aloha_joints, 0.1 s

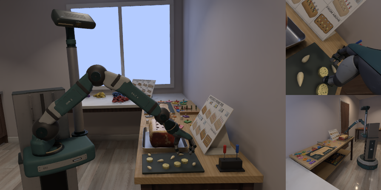R joints -65 40 90 12 0, 324 600 71, 0 0 -100, 42 91 0, 46, tips 15 17 124, 24 77 126, 7 77 126. Torso joints 605. Base. Camera 1061 -60 559, -85 49 -19, 51 86 -3
[-1.134, 0.706, 1.579, 0.207, -0.002, 0.48, 0.015, 0.017, 0.124, 0.024, 0.077, 0.126, 0.007, 0.077, 0.126, 0.605, 0.000, 0.000, 0.000]

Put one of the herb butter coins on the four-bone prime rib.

[-1.133, 0.730, 1.573, 0.191, -0.003, 0.48, 0.015, 0.017, 0.125, 0.024, 0.077, 0.126, 0.007, 0.077, 0.125, 0.605, 0.000, 0.000, 0.000]
